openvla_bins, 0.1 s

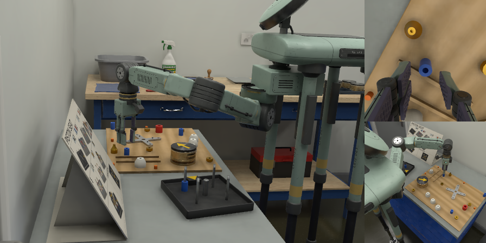R -205 62 1644, -5 97 25, 73 -14 67, 36. Base. Camera 1415, 5 -97 -25

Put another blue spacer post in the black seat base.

128 136 130 128 128 128 77 128 128 128
